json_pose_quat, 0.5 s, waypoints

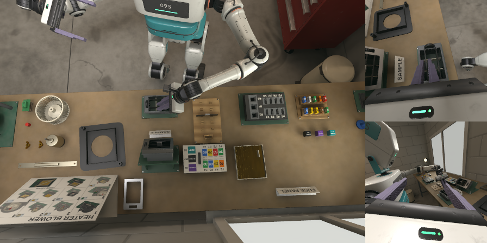R 320 -276 341, 14 99 -7, 93 -16 -33, 128. L 535 39 76, 14 -57 -81, -97 -24 0, 13. Base. Camera 805 209 1095, -21 -5 -98, -20 98 0
{"right": {"position": [0.320, -0.276, 0.341], "rotation": [0.527, -0.625, -0.380, -0.432], "gripper": 0.128}, "left": {"position": [0.535, 0.039, 0.076], "rotation": [0.190, 0.749, -0.588, 0.241], "gripper": 0.013}, "base": [0.000, 0.000, 0.000]}

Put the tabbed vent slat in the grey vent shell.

{"left": {"position": [0.533, 0.070, 0.114], "rotation": [0.189, 0.749, -0.588, 0.240]}}
